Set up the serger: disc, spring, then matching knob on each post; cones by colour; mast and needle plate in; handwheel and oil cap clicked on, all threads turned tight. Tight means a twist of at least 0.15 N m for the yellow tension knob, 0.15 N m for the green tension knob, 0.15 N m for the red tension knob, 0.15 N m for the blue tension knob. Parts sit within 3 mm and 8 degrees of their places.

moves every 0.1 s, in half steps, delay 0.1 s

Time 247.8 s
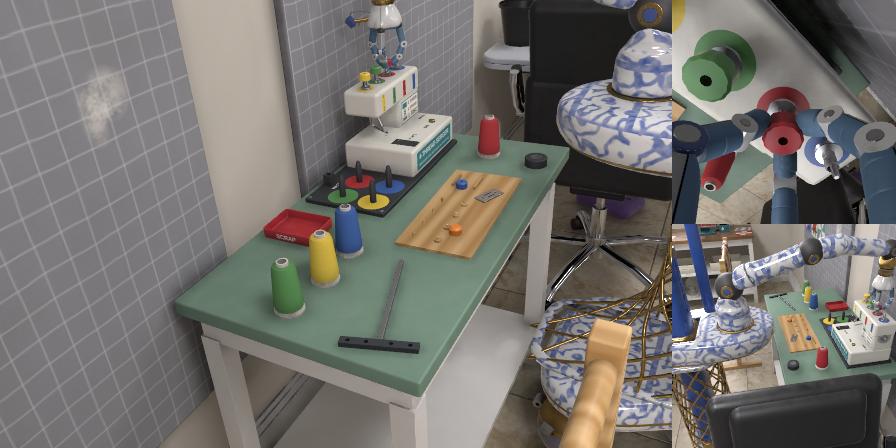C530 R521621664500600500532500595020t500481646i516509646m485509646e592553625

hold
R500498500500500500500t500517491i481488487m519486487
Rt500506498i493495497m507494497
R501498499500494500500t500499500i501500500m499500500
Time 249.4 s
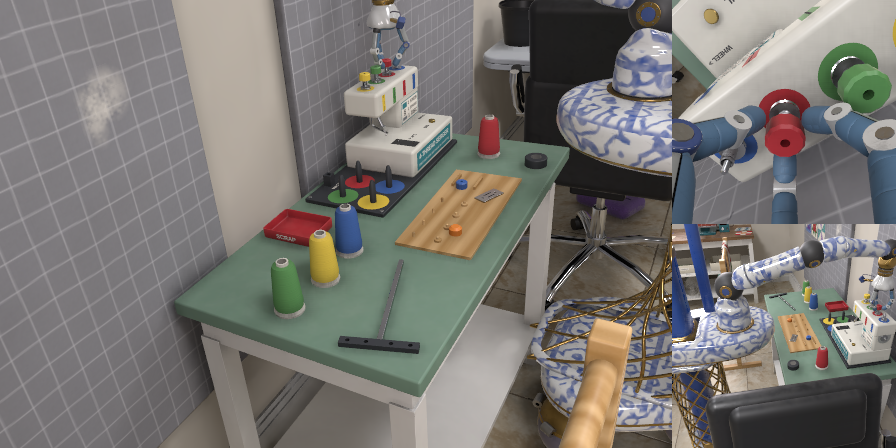C530 R521620663500600500400500501030t500477647i520511646m481512646e594555628

R500500500500380500500
R500500500500380500500
R500498500501380501500
R500500500501380501500
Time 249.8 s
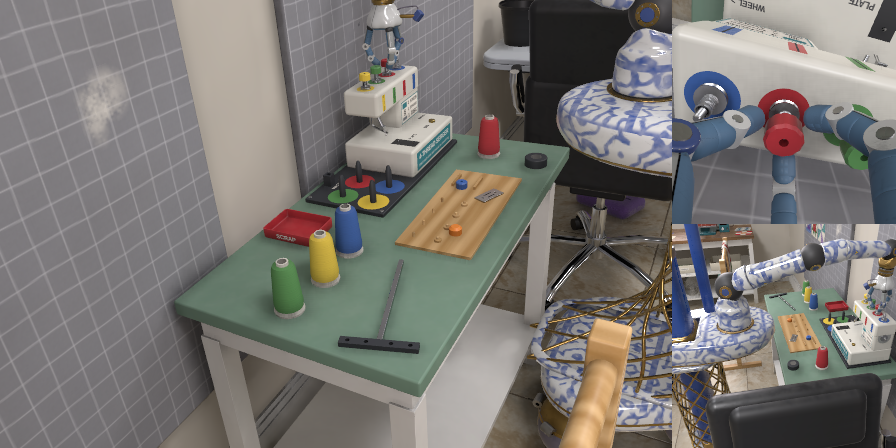C530 R521620664500600500435500424033t500476646i521512647m479512647e595557630

R501500501503380500500
R500500500501380499500
R500500500500380500500
R499500499500380500500e505512509
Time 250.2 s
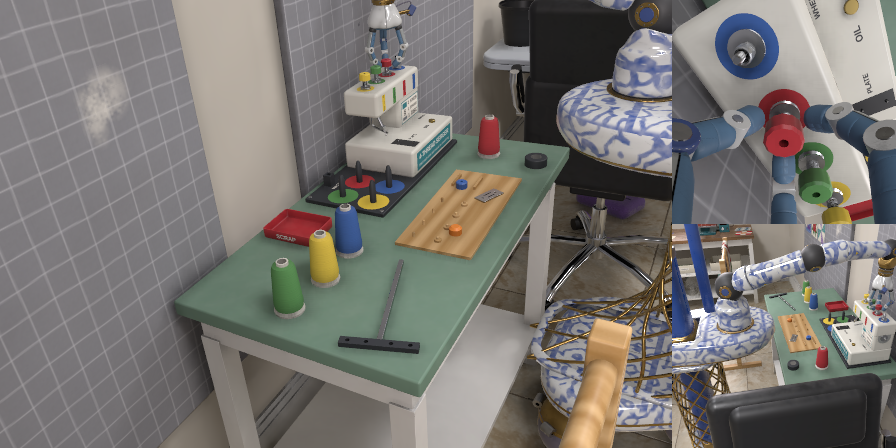C530 R521620664500600500515500401033t500476646i521512647m479512647e595558631

R500498500501388501500
R500500500501428501500
R500500500500472500500
hold
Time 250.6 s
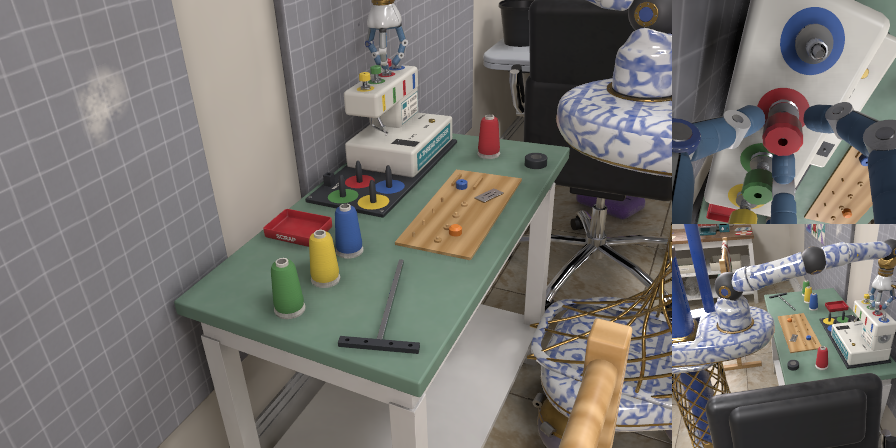C530 R521620664500600500578500437033t500476646i521512647m479512647e596559632

hold
R501498501500502500500t500502500i497498500m503498500
R501498501500506500500t500505500i495497500m505497500
R500500500500516500500m505497500
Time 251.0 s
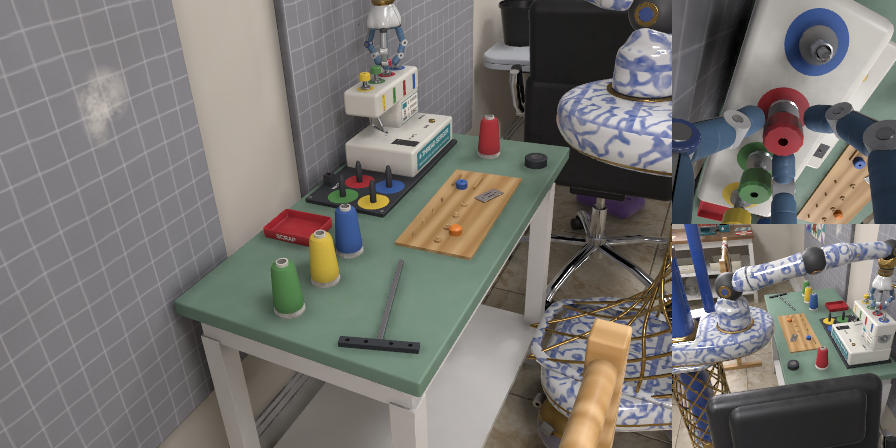C530 R521620664500600500579500439032t500476646i521512647m479512647e595559632

R500500500500530500500t500502500i495497499m506497499
R501500499500564500500t500499500i495497500m501500500
R501500499500598500500t500509496i489494494m511493494
R500500500500614500500t500518491i479489487m521487486
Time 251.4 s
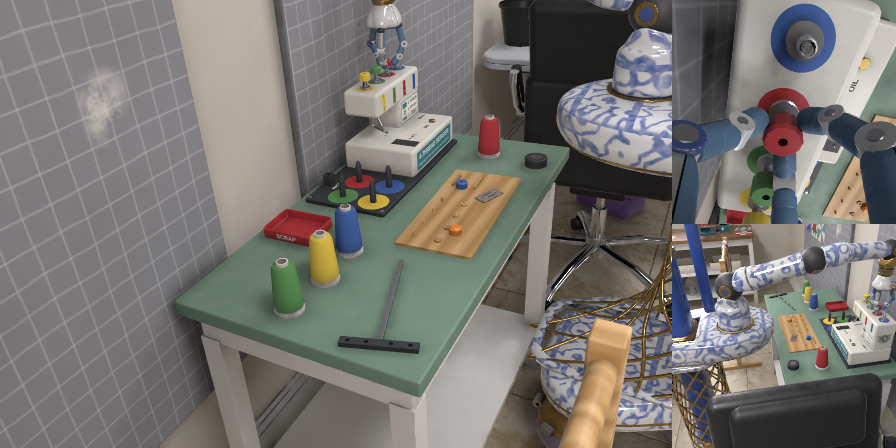C530 R521620664500600500561500421024t500479647i517509647m483510647e596559632

R499500501500618500500t500524487i472485479m530482478
R500498500500618500500t500522488m529482479
R500498500500618500500t500521489i472487481
R500498500500618500500m527481480e497500497
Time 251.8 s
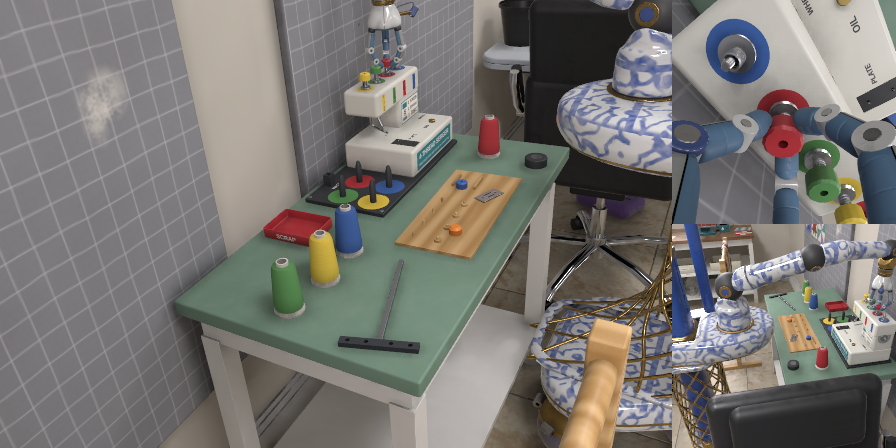C530 R521621664500600500482500402020t500482645i516506646m485511646e595557631

R500498500499618501500
R501498501499618501500
R501498501499618499500i471488481
R501498501499618499500
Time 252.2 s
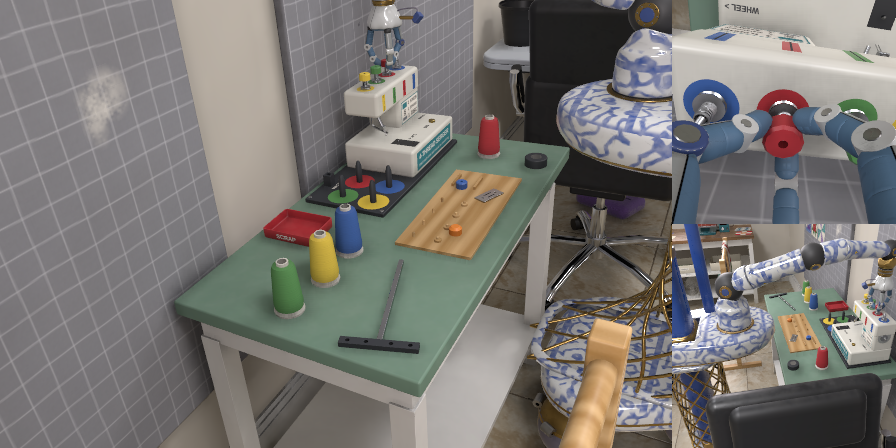C530 R521621663500600500414500449020t500482645i516507646m485511646e595556630

R501498501500620500500
R501498501500620500500
R501498501500618500500
R501498501500618500500t500520489i470489480m527480479
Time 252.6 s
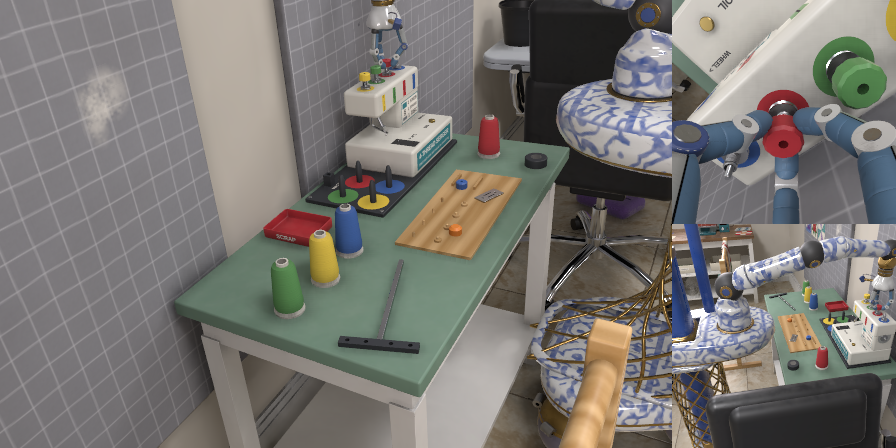C530 R521621663500600500405500531020t500482645i516507646m485511646e594555628

R503498503500618500500e500496497
R504498502499618501500
R504498502499618501500
R504498502499618499500
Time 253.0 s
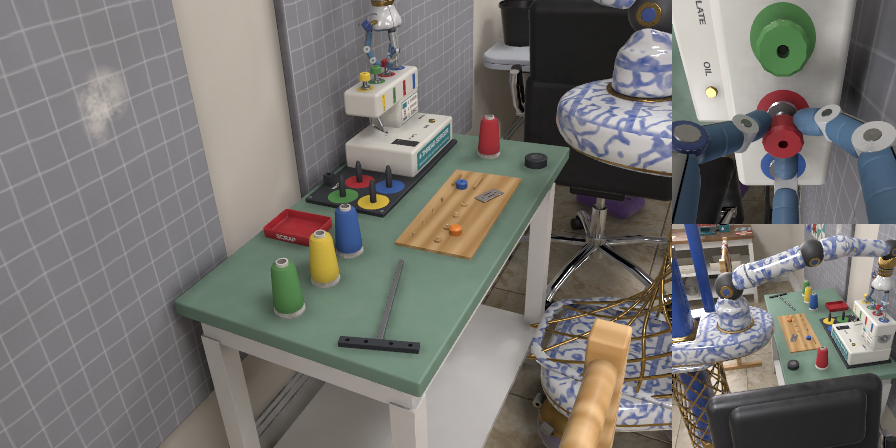C530 R520621663500600500461500592020t500482645i516507646m485511646e593554627

R504498502499610499500
R504498502500572500500
hold
Ri470490481
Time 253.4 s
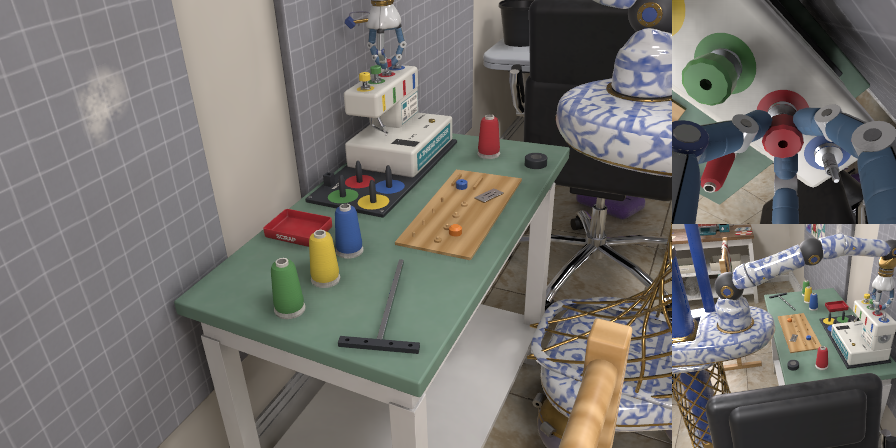C530 R520621664500600500532500595020t500482645i516507646m485511646e592553625

R504498499500500500500
hold
hold
R501498499500500500500
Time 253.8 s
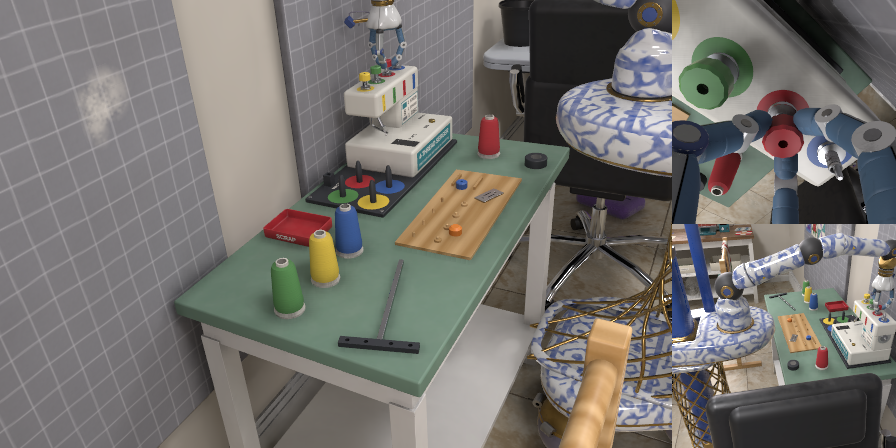C530 R520621664500600500534500594020t500482645i516507646m485511646e592553625

hold
hold
Ri470491481m527480480
R500498500500500500500
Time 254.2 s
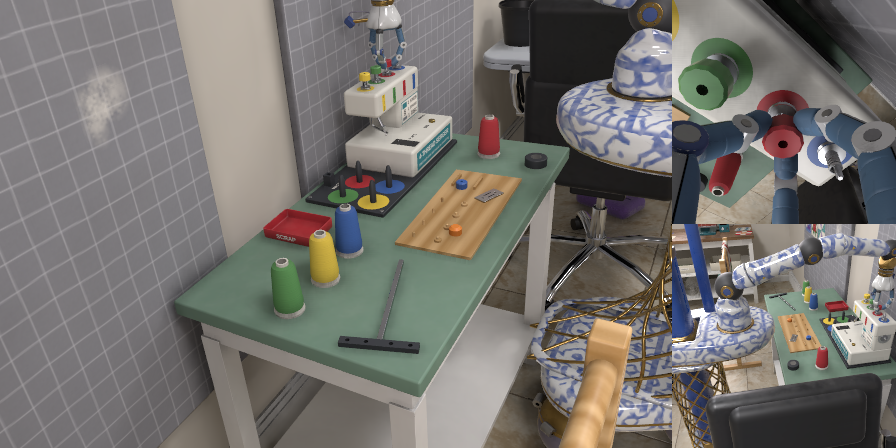C530 R520621664500600500535500594020t500482645i515507646m485511646e592553625

hold
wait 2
Rt500519490i472489482m527482481
R503498500t500509496i485495493m514491493
R506498500t500499500i499500500m501500500
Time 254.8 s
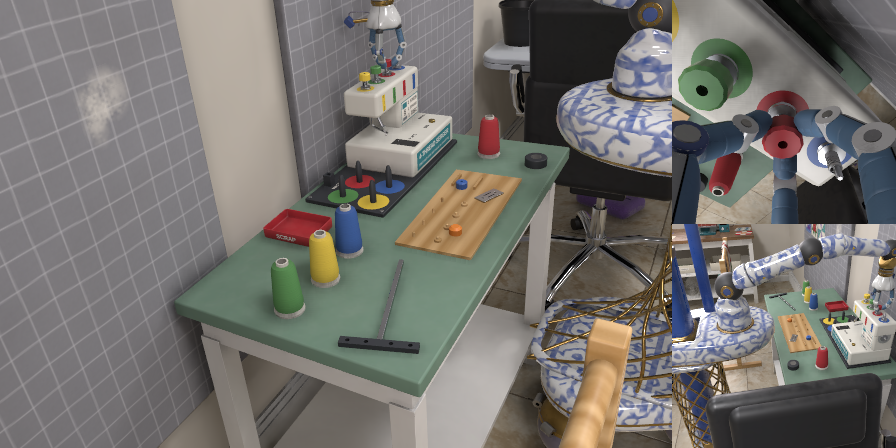C530 R520621664500600500535500594020t500482645i515508646m484510646e592554625

R506498500500494500500i501501500m499500500
R504498499499480499500t500499500m499501500
R503500500499444499500t500499499i500501499m498501499
R501500499500408500500t500498499i501501499m497501500
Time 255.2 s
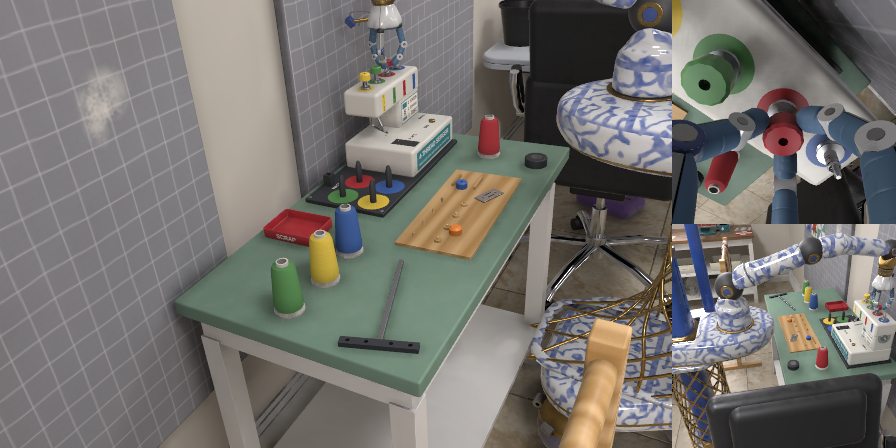C530 R521621664500600500530500596025t500479646i518509647m483511647e592553625

R503500500501390501500i501501499
R500498500500386500500
R500500500500386500500t500501500m499501500
R499500499500386500500
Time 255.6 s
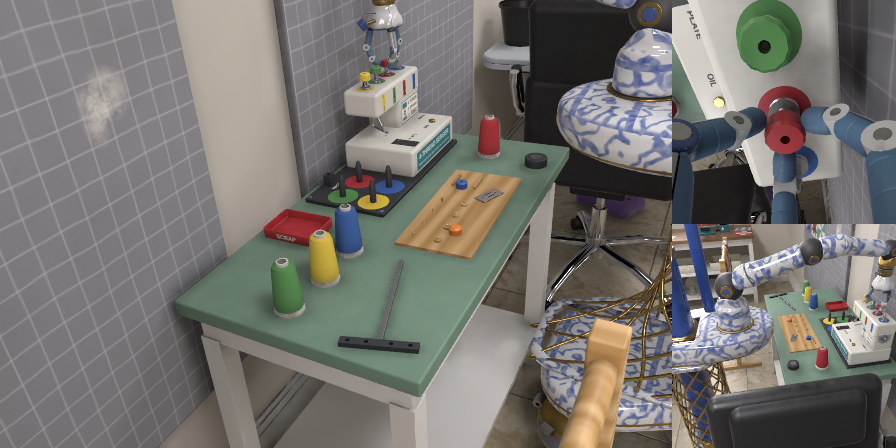C530 R521621664500600500449500586029t500477645i519511646m480512647e593554626

R501498499500386500500t500500501i502500500m499501500
R501500499501386499500t500498501m499500500
R500500500501386501500i502501501
R500500500501388501500e505506514
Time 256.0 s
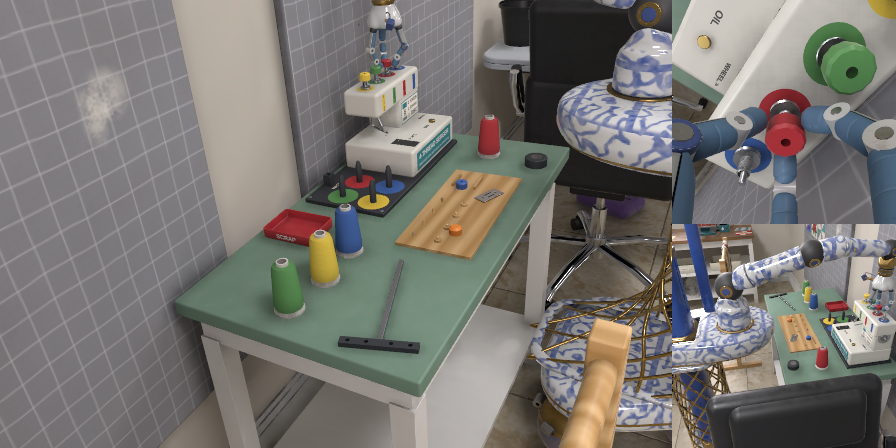C530 R521621663500600500405500531030t500478646i520511646m480513647e593554627

R500498500500388500500
R500500500501386499500
R500500500501386499500t500499501
R500500500500386500500
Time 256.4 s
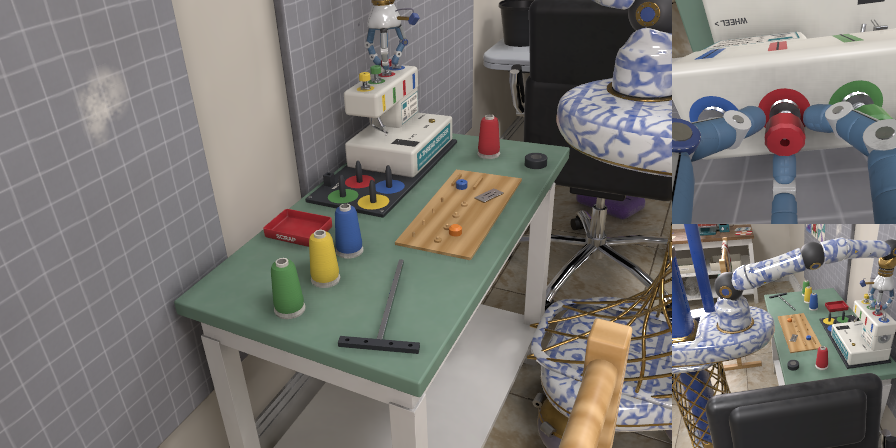C530 R521621664500600500412500452032t500477646i521512647m479512647e594556629

R500500500500388500500t500499500
R500500500501386501500
R501498499501386501500
R501498501500386500500
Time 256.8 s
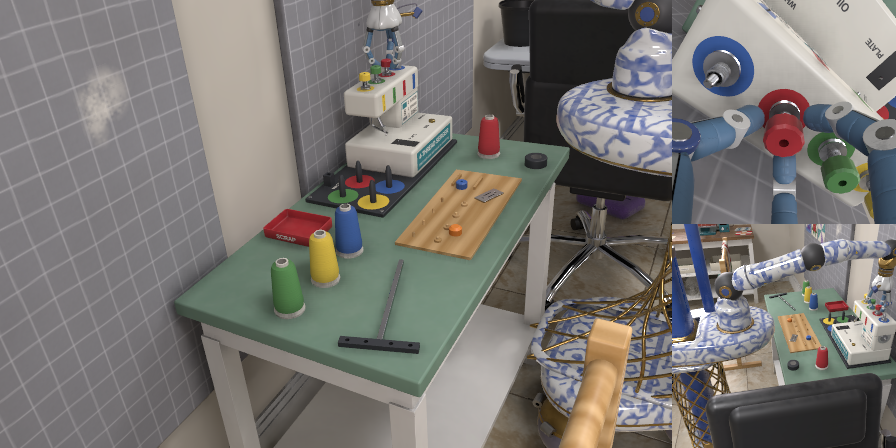C530 R521621664500600500476500403033t500475646i521512647m479512647e595557630

R500500500500386500500e503512509
R499502499500394500500
R500498500501432501500
hold
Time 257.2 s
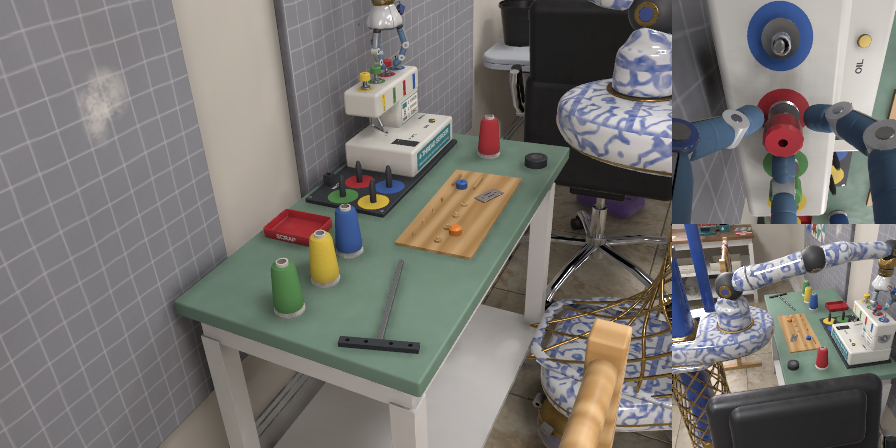C530 R521621664500600500553500415033t500475646i521512647m479512647e595558632

hold
hold
R500500500500502500500t500504500i495497500m504497500
R500500500500506500500
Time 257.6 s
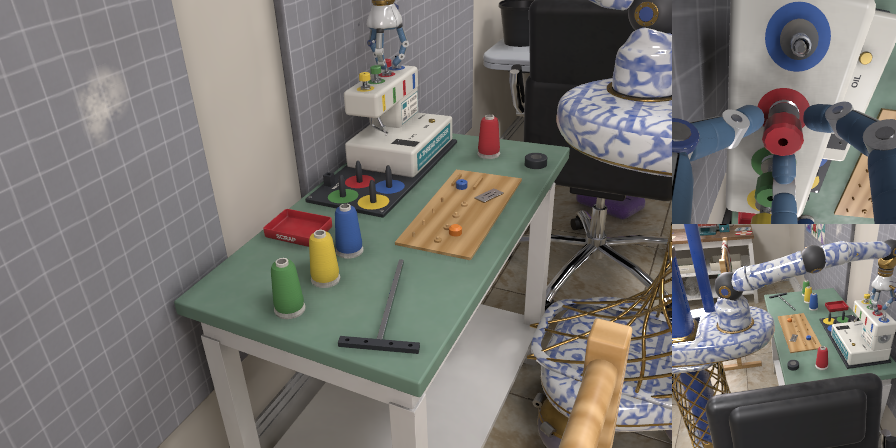C530 R521621664500600500562500422033t500475646i521512647m479512647e596558632

R500500500500514500500t500504500i495497500m504497500
R500500500500528500500t500505500i495497500m505498500
R501500499499562499500t500503499i494497498m505497498
R501500499499594499500t500512495i483492491m516490491
